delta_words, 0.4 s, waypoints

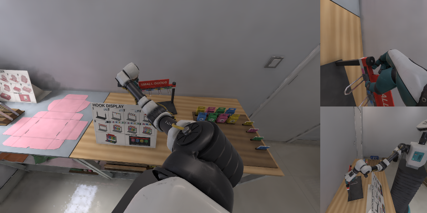R -177 487 674, 33 92 22, -66 6 75, 24, tips 15 19 124, 14 72 125, 7 43 74, -10 40 66, -22 39 60. Base. Head -56 46. Camera 733, 0 72 69, 100 0 0

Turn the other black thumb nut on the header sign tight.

R left 1 down 2 near 12 tipaway 0 close 2t500499500i502498500m500500499r500500500l500500500 B500500500 E500500
